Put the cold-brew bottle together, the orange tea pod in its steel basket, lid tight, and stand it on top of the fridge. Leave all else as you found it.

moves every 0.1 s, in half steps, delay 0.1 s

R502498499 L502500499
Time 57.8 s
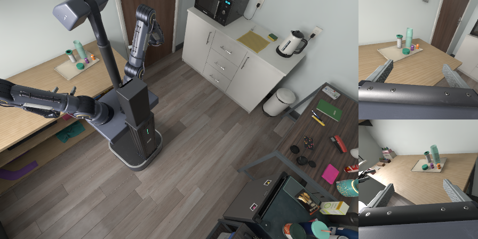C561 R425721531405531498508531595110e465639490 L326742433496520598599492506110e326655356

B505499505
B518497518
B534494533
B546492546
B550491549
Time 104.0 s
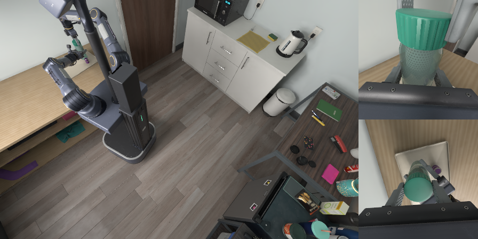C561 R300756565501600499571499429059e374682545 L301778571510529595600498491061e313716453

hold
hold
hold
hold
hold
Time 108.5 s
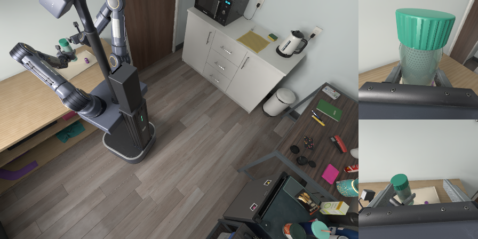C561 R326711528431538562567501574110e421636511 L298750531485528595599500516061e308672430

L498498379501490502500
L497498382503490501500
L497498386502490499500
L498498391500492500500
L498498404500492500500
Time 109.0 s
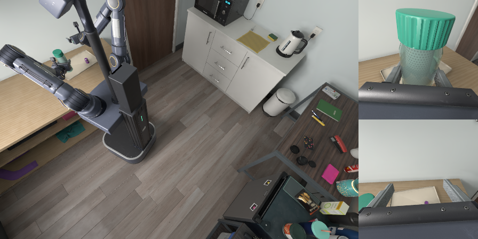C561 R326711528431538562567501574110e421636511 L297750501476528593597500525061e306664415

L500498419502494499500
L501498442502496499500
L500498459
L502498480
L501496493
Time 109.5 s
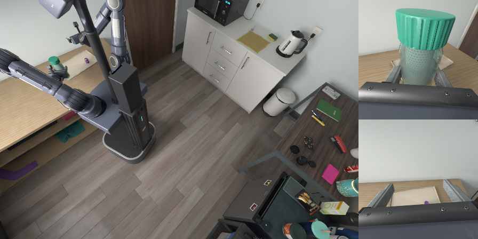C561 R326711528431538562567500574110e421636511 L297750485472528592596500529061e305661405

hold
hold
L502498499500498500500
hold
R504500500
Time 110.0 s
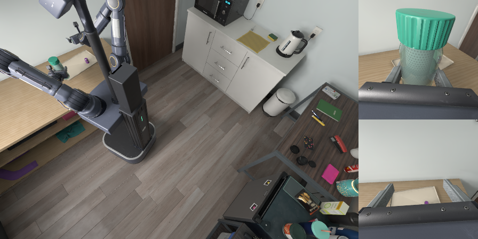C561 R326711528431538562567500574110e421636511 L296750485472528592596500529061e305661405

L503496498
hold
hold
hold
hold
